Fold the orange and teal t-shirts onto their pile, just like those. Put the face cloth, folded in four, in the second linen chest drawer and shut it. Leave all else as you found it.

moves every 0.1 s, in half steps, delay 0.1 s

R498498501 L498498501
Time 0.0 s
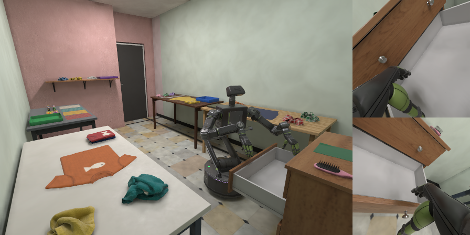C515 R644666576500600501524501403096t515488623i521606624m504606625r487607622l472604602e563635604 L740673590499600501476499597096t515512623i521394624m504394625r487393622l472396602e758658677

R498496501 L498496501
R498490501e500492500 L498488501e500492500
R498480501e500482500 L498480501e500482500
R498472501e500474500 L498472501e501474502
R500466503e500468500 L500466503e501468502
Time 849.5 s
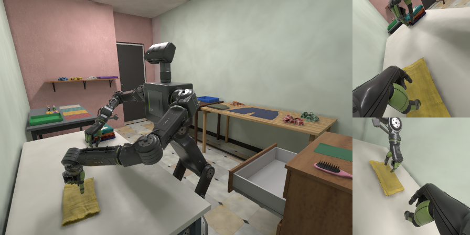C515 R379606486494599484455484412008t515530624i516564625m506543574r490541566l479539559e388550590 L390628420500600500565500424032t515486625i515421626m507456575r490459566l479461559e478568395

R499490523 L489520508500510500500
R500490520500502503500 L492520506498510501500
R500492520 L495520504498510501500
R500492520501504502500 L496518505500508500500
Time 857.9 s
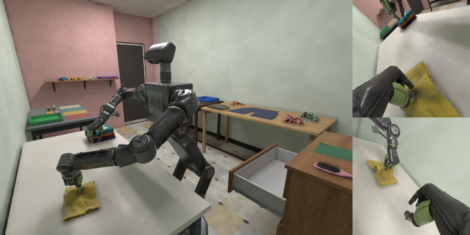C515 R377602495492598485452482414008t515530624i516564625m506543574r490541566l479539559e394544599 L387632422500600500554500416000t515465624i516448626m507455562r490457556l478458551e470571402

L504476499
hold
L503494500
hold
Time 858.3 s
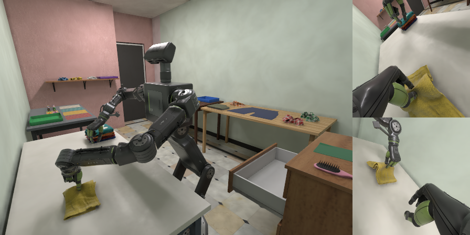C515 R377603495492598485452482414008t515530624i516564625m506543574r490541566l479539559e394544599 L387629422500600500554500416000t515465624i516448626m507455562r490457556l478458551e471569400

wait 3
L503484500
L503470500
L503462500
L503460500
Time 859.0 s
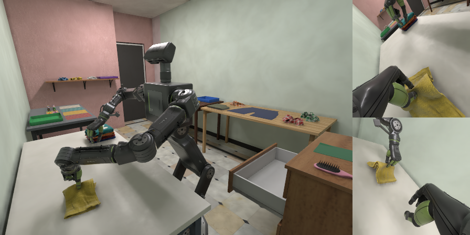C515 R377603494492598485452482414008t515530624i516564625m506543574r490541566l479539559e394544599 L387626422500600500553500415000t515465624i516448626m507455562r490457556l478458551e471568399

L503456500e499476488
L504454502
L505452504
L507454502500502500500
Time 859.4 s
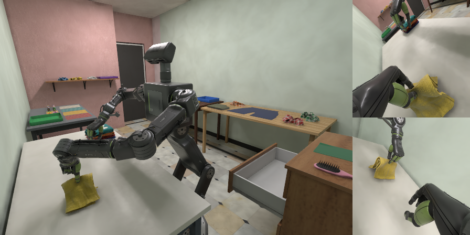C515 R377603494492598485452482414008t515530624i516564625m506543574r490541566l479539559e394544599 L387617422500600500553500415000t515465624i516448626m507455562r490457556l478458551e472563397

L506454501
L508456504
L508456504501498502500
L512460506
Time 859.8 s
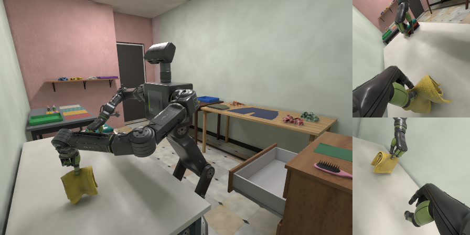C515 R377603495492598485452482414008t515530624i516564625m506543574r490541566l479539559e394544599 L388609423500600500553500415000t515465624i516448626m507455562r490457556l478458551e472560395

L519464509500498500500
L525466514500496500500
L529468516500496500500
L531470519500496500500e520486483
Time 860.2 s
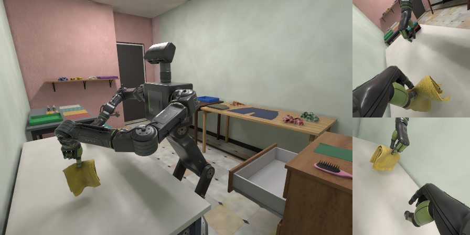C515 R377603495492598485452482414008t515530624i516564625m506543574r490541566l479539559e394544599 L391600425500600500555500416000t515465624i516448626m507455562r490457556l478458551e476557392

L533474521e523486483
L533478521500496500500
L530480518
L528484514502498499500
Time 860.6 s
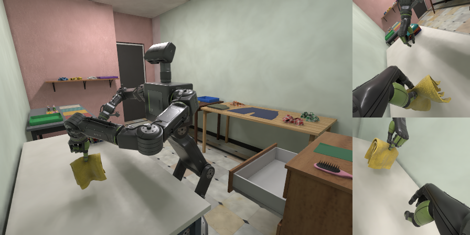C515 R377602495492598485452482414008t515530624i516564625m506543574r490541566l479539559e394544599 L397595429500600500557500418000t515465624i516448626m507455562r490457556l478458551e481555388

L517490510
hold
hold
hold
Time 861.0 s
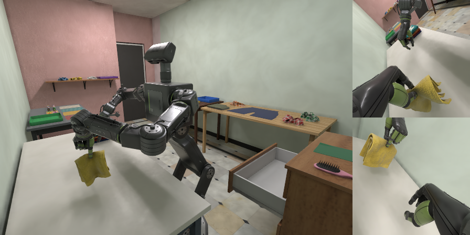C515 R377603495492598485452482414008t515530624i516564625m506543574r490541566l479539559e394544599 L401593431500600500558500418000t515465624i516448626m507455562r490457556l478458551e483555387

hold
hold
L504496499
hold
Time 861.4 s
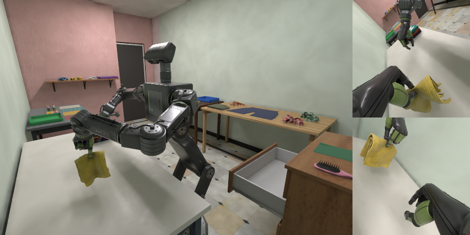C515 R377603495492598485452482414008t515530624i516564625m506543574r490541566l479539559e394544599 L401593431500600501558500418000t515465624i516448626m507455562r490457556l478458551e483555387

L503498498
hold
hold
L503498500498500501500
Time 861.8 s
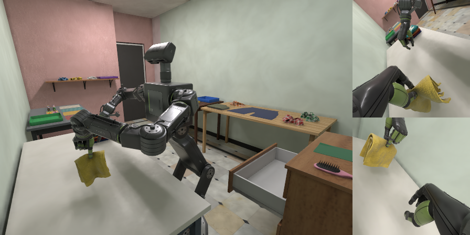C515 R377603495492598485452482414008t515530624i516564625m506543574r490541566l479539559e394544599 L401593431500600501558500418000t515465624i516448626m507455562r490457556l478458551e483555387

hold
hold
hold
hold
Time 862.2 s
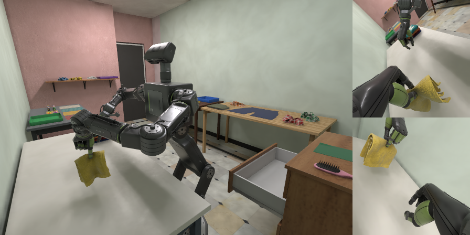C515 R377603495492598485452482414008t515530624i516564625m506543574r490541566l479539559e394544599 L401593431500600500558500418000t515465624i516448626m507455562r490457556l478458551e483555387

hold
hold
hold
hold
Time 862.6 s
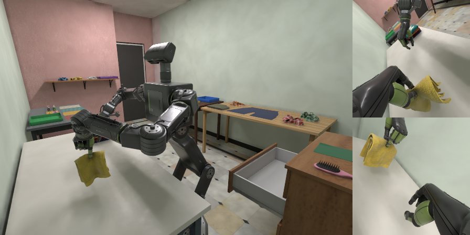C515 R377603495492598485452482414008t515530624i516564625m506543574r490541566l479539559e394544599 L401593431500600500558500418000t515465624i516448626m507455562r490457556l478458551e483554387

hold
hold
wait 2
B498499502
B493497509
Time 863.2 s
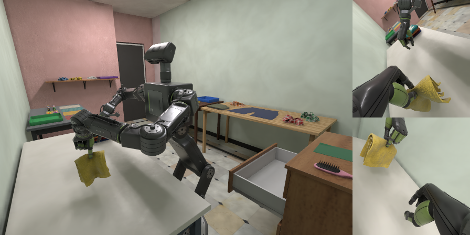C515 R377603494492598485452482414008t515530624i516564625m506543574r490541566l479539559e394544599 L401593431500600500558500418000t515465624i516448626m507455562r490457556l478458551e483554387

B485494521
B476490533
L508494504 B469486544
B462483553
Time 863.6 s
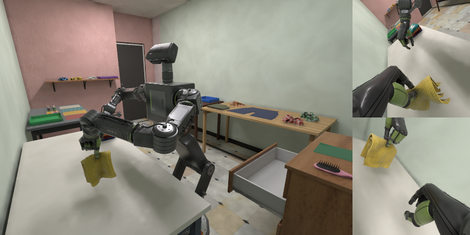C515 R382603493493598484458483411008t515530624i516564625m506543574r490541566l479539559e392544599 L411593431500600500564500423000t515465624i517448626m507455562r490457556l478458551e493554392

B456480561
B451478568
B448476573
B446474576
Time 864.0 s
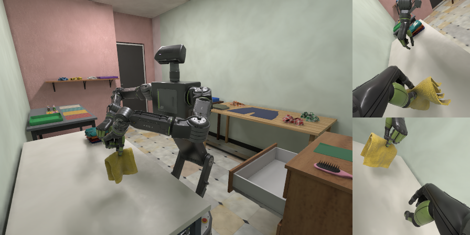C515 R397602492496598483476482404008t515530624i516564625m506543574r490541566l479539559e386544597 L436593437500600500577500436000t514465624i517448626m507455562r490457556l478458551e523554412

B445473578
B445473578
B447475576
B450477571
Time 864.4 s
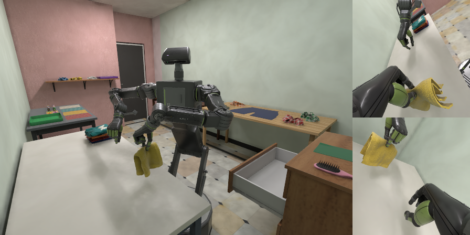C515 R414602494500598482499482402008t515530624i516564625m506543574r490541566l479539559e379544594 L465593450500600500590500456000t514465624i517448626m507455562r490457556l478458551e555555446

B453478567
B458480559
B464484550
B471488540
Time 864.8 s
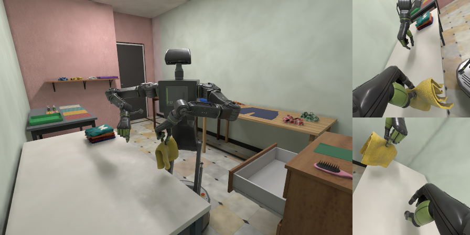C515 R427602499503598483518482403008t515530624i516564625m506543574r490541566l479539559e374544589 L486592465500600500597500474000t513465624i517448626m507455562r490457556l478458551e576555480

Lt507463481 B479491530
B487494518
B495499508
B498505506
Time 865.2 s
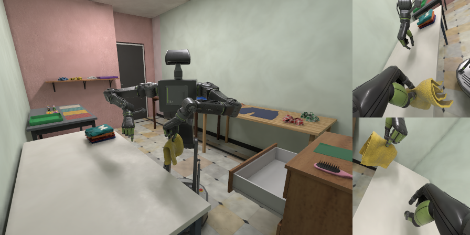C515 R432602502505598483525482405008t515530624i516564625m506543574r490541566l479539559e371544587 L493592473500600500598500482000t513464624i517448626m507455562r490457556l478458551e583555497

B496514514
B493523525
B489532535
B486539544
